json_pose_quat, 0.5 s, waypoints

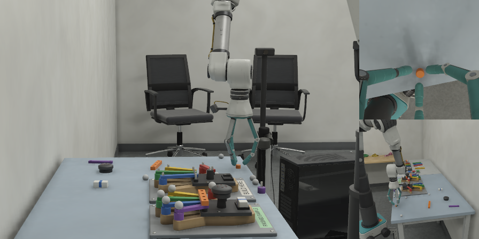R 84 -460 25, 0 0 -100, -98 -21 0, 28, tips 0 -20 199, 18 10 200, -18 10 200. Base. Camera 1352 867 458, -60 -78 -16, -79 61 0
{"arm": {"position": [0.084, -0.460, 0.025], "rotation": [0.001, -0.778, 0.628, -0.001], "gripper": 0.028, "thumb": [0.000, -0.020, 0.199], "index": [0.018, 0.010, 0.200], "middle": [-0.018, 0.010, 0.200]}, "base": [0.000, 0.000, 0.000]}

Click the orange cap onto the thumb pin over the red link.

{"arm": {"position": [0.084, -0.460, 0.013], "rotation": [0.001, -0.779, 0.628, -0.002], "gripper": 0.022, "thumb": [0.000, -0.017, 0.199], "index": [0.014, 0.008, 0.200], "middle": [-0.014, 0.008, 0.200]}}
